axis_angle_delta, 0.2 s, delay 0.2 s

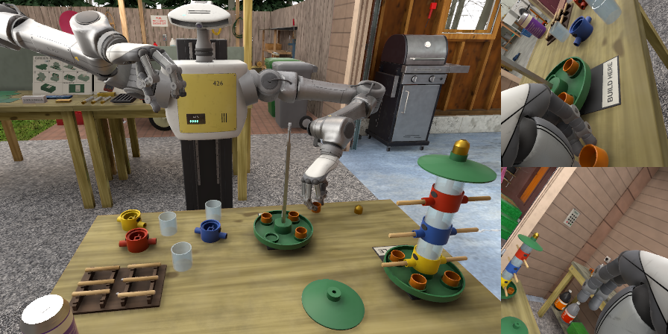R 581 -111 384, 35 36 -86, 60 62 50, 60, tips 12 13 134, 26 89 136, 7 89 135, -11 43 72. L 504 293 41, 17 12 -98, -46 89 3, 21, tips 16 -32 134, 26 -70 136, 7 -69 135, -11 -43 69. Base. Camera 1238 -65 513, -89 19 -41, 20 98 1

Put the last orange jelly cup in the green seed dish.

right position: 0.0 0.0 0.0; gripper: 6.0; thumb: 0.0 0.1 0.0; index: 0.0 0.0 0.0; middle: 0.0 0.1 0.0; ring: 0.0 0.0 0.0
left position: -0.9 -4.5 3.8; rotation: 0.55 0.40 0.73 15.8; gripper: 0.6; thumb: 0.1 -1.2 -0.3; index: -0.1 0.7 -0.2; middle: 0.0 0.6 -0.2; ring: 0.0 0.0 -0.5
base: 0.0 0.0 0.0
